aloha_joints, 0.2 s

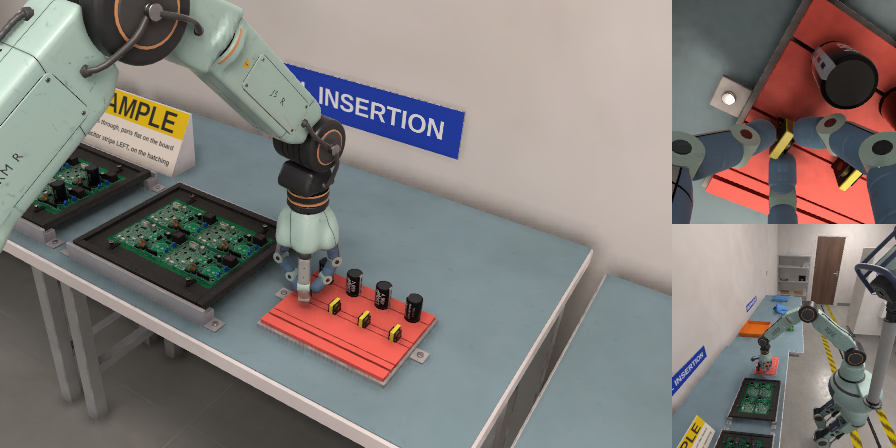R joints 7 38 91 1 43 82, 532 -73 34, 1 0 -100, 0 -100 0, 14, tips 0 -14 146, 14 7 146, -14 7 146. Torso joints 274. Base. Camera -161 -539 682, 72 44 -54, 54 -84 4
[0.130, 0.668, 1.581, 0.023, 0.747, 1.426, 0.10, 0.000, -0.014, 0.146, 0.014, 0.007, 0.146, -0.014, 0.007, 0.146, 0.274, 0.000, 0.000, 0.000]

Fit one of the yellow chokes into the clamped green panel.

[0.129, 0.640, 1.582, 0.022, 0.773, 1.429, 0.00, 0.000, -0.007, 0.142, 0.001, 0.001, 0.139, -0.001, 0.000, 0.139, 0.274, 0.000, 0.000, 0.000]
